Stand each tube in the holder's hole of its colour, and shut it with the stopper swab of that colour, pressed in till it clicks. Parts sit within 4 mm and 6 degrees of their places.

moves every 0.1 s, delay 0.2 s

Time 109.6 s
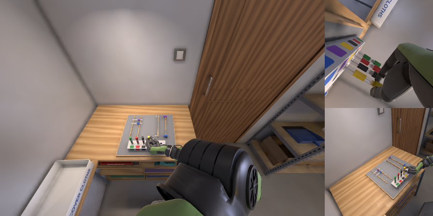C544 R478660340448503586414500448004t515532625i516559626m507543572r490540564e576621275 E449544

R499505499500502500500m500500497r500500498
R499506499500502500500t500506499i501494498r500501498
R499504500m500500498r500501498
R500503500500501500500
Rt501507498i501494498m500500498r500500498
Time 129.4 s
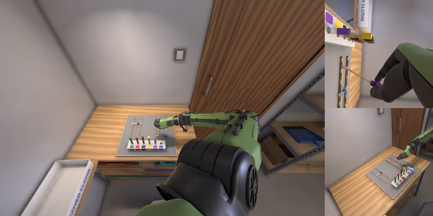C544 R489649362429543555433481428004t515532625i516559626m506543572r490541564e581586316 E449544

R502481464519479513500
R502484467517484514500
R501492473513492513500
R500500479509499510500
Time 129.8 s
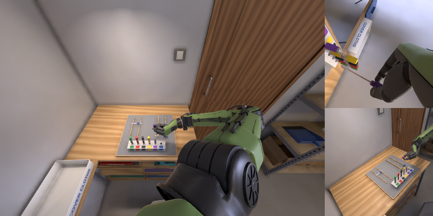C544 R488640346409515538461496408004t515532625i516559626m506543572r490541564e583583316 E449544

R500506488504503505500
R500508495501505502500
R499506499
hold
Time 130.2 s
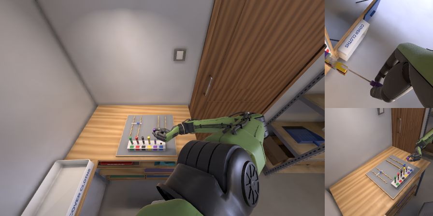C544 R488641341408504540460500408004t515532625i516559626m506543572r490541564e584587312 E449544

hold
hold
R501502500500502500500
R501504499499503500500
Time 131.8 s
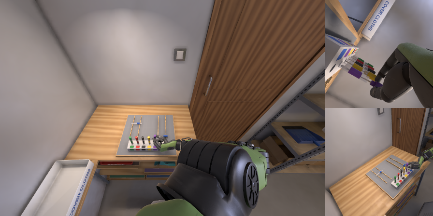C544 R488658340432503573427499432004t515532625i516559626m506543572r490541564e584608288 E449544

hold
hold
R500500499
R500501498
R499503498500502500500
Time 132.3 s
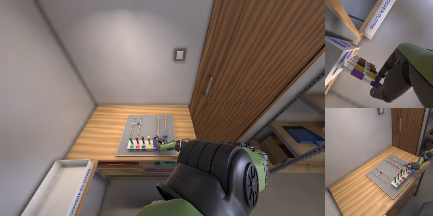C544 R488659340433504574426499433004t515532625i516559626m506543572r490541564e583610287 E449544

R499504499500503500500
hold
R500501500
hold
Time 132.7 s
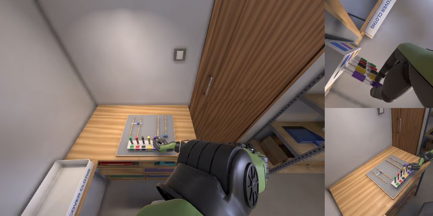C544 R488660340435504576424499435004t515532625i516559626m506543572r490541564e583611285 E449544

hold
R499503500500501500500t501506499i500496499m500500498r500500499
R499505500501503500500m500500497r500500498
R499506499500503500500i501495499r500500497
R500504499500503500500m500500498r500501498
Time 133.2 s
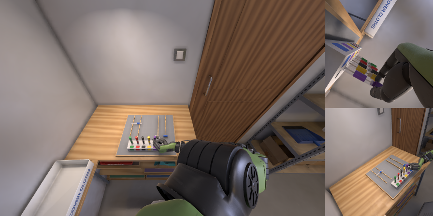C544 R488661340436504576423499436004t515533625i516559626m506544571r490541563e582612284 E449544

R500503499
Rt502506498i501494498m500500499r500501499
Rt503507498i501493498m500500498r500500499
Rt503508498r500500498
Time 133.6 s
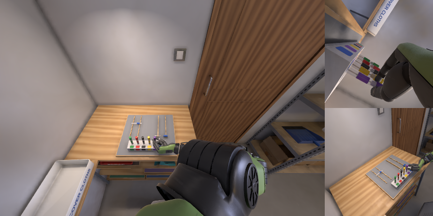C544 R488662340438503579421499438003t514533625i516559626m506544569r490541561e581614282 E449544

Rt502506498i501494498
Rt500502499i500498499m500500501r500501500
Rt500499500i500501500r500500501
Rt500498500i500502500
Rt501497500i500503500
R500500500t501496500i500504500
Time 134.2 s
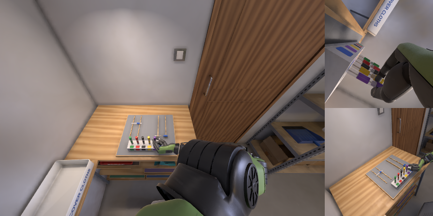C544 R488663340438503579421499438005t514532624i516560626m506544568r490542560e581614282 E449544

Ri499505500m500500502r500499503
Rt500499500m500499503r500499504
R500499500m500499504r500499504
R501496499500497500500r500500503
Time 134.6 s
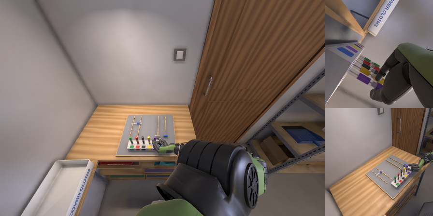C544 R488663340438504579421499438011t515528624i515564626m506544570r490541562e581614282 E449544

R503491498500494499500m500500502r500500502
R505486497501490499500
R506481497501487499500m500501501
R505476500497482500500i500499500
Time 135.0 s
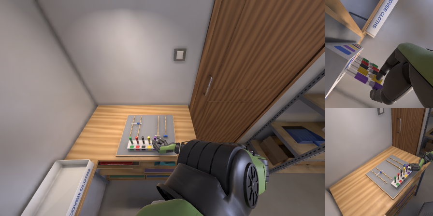C544 R488660339434504575425500434011t515528624i515565626m506543573r490540566e584609286 E449544

R501473506492482501500
R492481517482491501500
R483492527473503501500
R475501529468513501500
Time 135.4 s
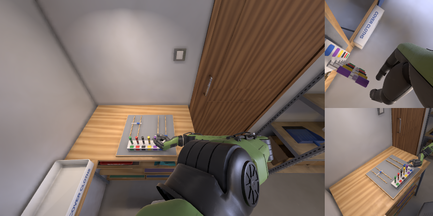C544 R489651340419509557442494419011t515528624i515565626m506544574r490540566e586598301 E449544

R471505527466519500500
R470506524466522501500
R471506524466523501500
R473506524467525502500
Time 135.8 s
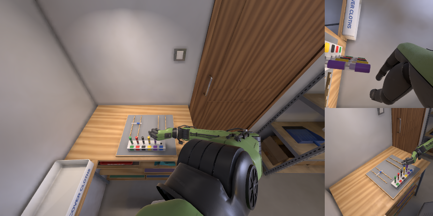C544 R481651350428532561431464437011t515528624i515565626m506544574r490540566e581604301 E449544

R477506524467526503500
R481507525467526505500
R484508525468527506500
R486511526469528508500
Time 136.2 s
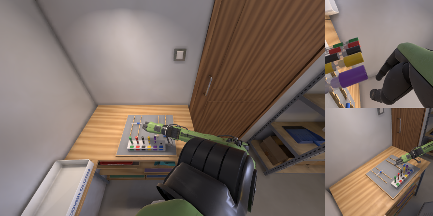C544 R470655362450564559419441495011t515528624i515565626m506544574r490540566e571616298 E449544

R487514526471528509500
R487516527471528510500
R486517527472528510500
R486518527474528510500
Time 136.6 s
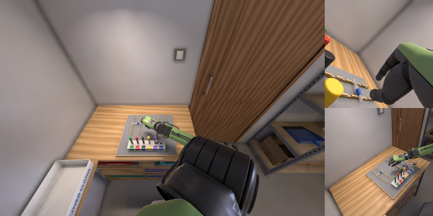C544 R466660371461580546433442545011t515528624i515565626m506544574r490540566e561623298 E449544

R487518527475527509500
R489515525479524507500
R492513522482521506500
R494511519486517504500
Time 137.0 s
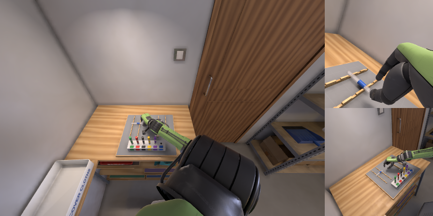C544 R460669382463590525471463589011t515528624i515565626m506544574r490540566e539630301 E449544

R496508515489514503500
R498505510492510502500
R499504507494507501500
R500502503497504500500
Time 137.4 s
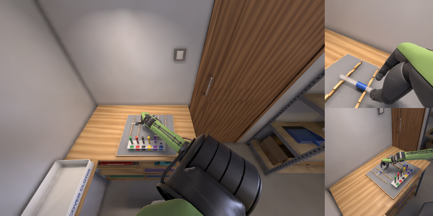C544 R457674389462591516495481598011t515528624i515565626m506544574r490540566e529630305 E449544

hold
hold
hold
hold
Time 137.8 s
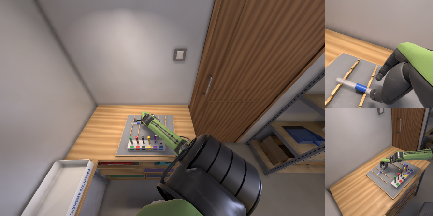C544 R457674390463592514500485599011t515528624i515565626m506544574r490540566e527630306 E449544

R495501500499500500500
R489502501498500500500
R482504501497500500500
R478507501496500500500
R480511500495501501500
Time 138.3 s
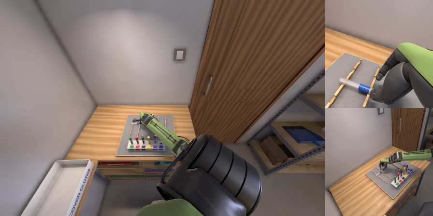C544 R453675390463592512500487599011t515528624i515565626m506544574r490540566e522629306 E449544

R484513501496501501500
R491513500497500500500
R497510500
R500505500
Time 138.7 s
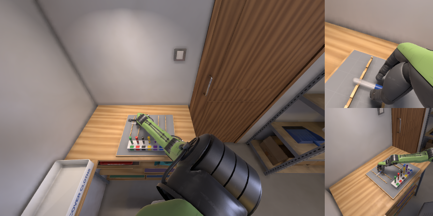C544 R446680390462592507501493600011t515528624i515565626m506544574r490540566e515629307 E449544

hold
hold
Rt501505500i501493500
R500500500
Ri501493500
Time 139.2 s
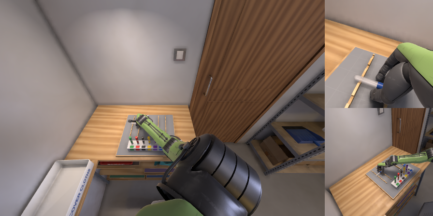C544 R446682390462592506501494600009t515529624i515563626m506544574r490540566e513628308 E449544

Rt500504500i501493500
Rt499500500i500497499
Rt500502499i500496498m500500499r500500499
R500497500t500502499
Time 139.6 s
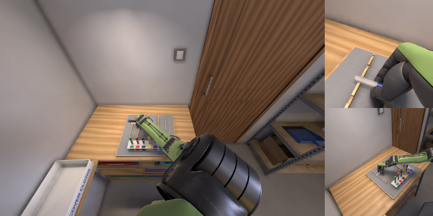C544 R446682390462592506501494600003t515533625i516557627m506544574r490540566e513628308 E449544

R500492500i500498499m500500498r500500498
R503487499502499500500
R507484496506496500500
R514481492511492500500
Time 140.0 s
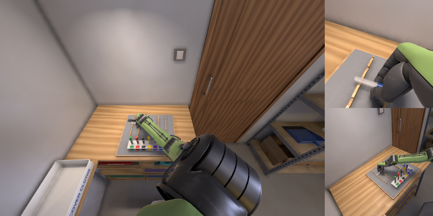C544 R446679390462592507500492600003t515532624i516557626m506544572r490540564e515629307 E449544

R521480488516487500500
R526480483520483498500
R530480479522479496500
R532480477524476494500
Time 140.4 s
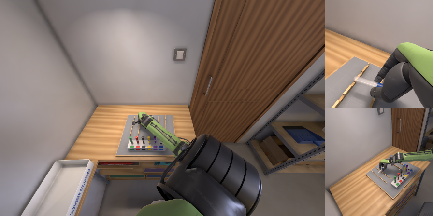C544 R454671386461590520483472594003t515532624i516557626m506544572r490540564e532631303 E449544

R532483476524474492500
R530486477524473489500
R528489478524472487500
R527491480524472486500
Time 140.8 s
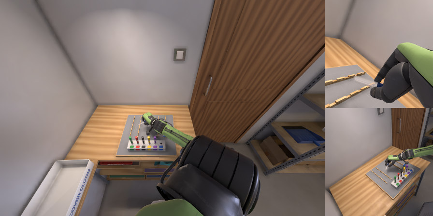C544 R467663377462585537448447567003t515532624i516557626m506544572r490540564e557624300 E449544

R526493480524472485500
R525495480524471485500
R524497481523471486500
R524498481523471487500
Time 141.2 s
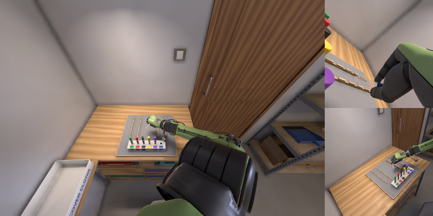C544 R477660370462579548420445526003t515532624i516557626m506544572r490540564e571613303 E449544

R524499481523470487500
R524499480524469489500
R524500479524469491500
R523501477524470494500
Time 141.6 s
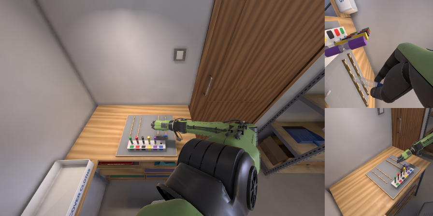C544 R486659363453569556412462472003t515532624i516557626m506544572r490540564e581598309 E449544

R522501475524471496500
R519502472523474499500
R515503469520480503500
R509505470516489505500
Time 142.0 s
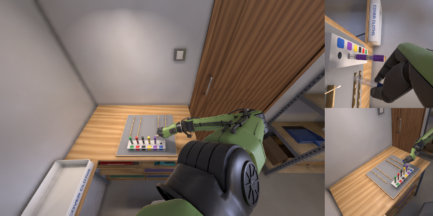C544 R495659352434554553431487428003t515532624i516557626m506544572r490540564e584585314 E449544

R503509476511499504500
R500511485506505503500
R499510493502507501500
R499507498500506500500
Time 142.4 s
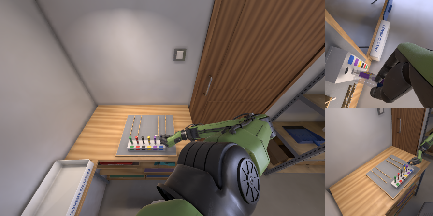C544 R498661341426538555440500420003t515532624i516557626m506544572r490540564e587586309 E449544

R499503500500503500500
hold
hold
R499502499500502500500
